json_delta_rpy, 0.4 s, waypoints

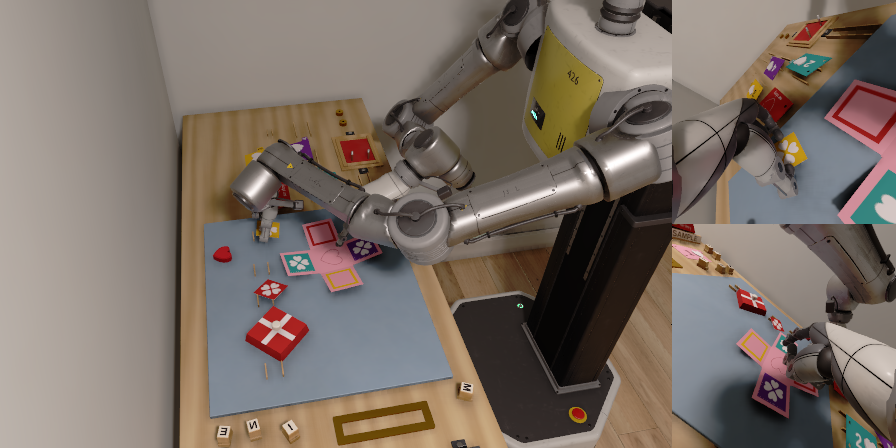R 492 9 65, 19 3 -98, 97 14 20, 0, tips 27 85 102, 31 118 131, 6 44 70, -11 41 63. L 697 -105 17, 8 0 -100, 17 98 2, 26, tips 15 -20 122, 17 -78 123, 7 -47 77, -11 -44 68. Base. Camera 720 895 942, -13 -72 -68, -98 18 0

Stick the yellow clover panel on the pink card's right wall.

{"right": {"position": {"x": 0.1, "y": -0.1, "z": -0.1}, "thumb": {"thumb_x": 0.0, "thumb_y": -0.5, "thumb_z": 0.5}, "index": {"index_x": 0.0, "index_y": -0.4, "index_z": -0.1}, "middle": {"middle_x": 0.2, "middle_y": -0.1, "middle_z": -1.3}, "ring": {"ring_x": 0.1, "ring_y": 0.1, "ring_z": 0.6}}, "left": {"position": {"x": 0.6, "y": 0.5, "z": 1.9}, "grip": 0.21, "thumb": {"thumb_x": 0.0, "thumb_y": -3.0, "thumb_z": 0.0}, "index": {"index_x": 0.0, "index_y": 2.2, "index_z": -0.1}, "middle": {"middle_x": 0.0, "middle_y": 0.0, "middle_z": -1.3}, "ring": {"ring_x": 0.0, "ring_y": -1.0, "ring_z": -1.4}}}
